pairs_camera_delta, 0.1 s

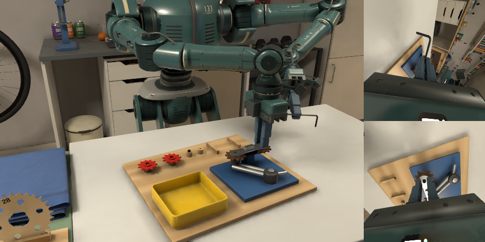R 203 50 825, 1 91 40, 39 37 -84, 14. L 312 -21 882, -8 80 -59, -5 -59 -80, 3. Base. Camera 1271, -1 -91 -41

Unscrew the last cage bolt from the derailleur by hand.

R: position x=+0 y=+0 z=+0 rotation rx=+0.3 ry=+26.9 rz=+12.0 | L: position x=+0 y=+0 z=+0 grip=-3 | base forward=+0 left=+0 turn_left=+0.0
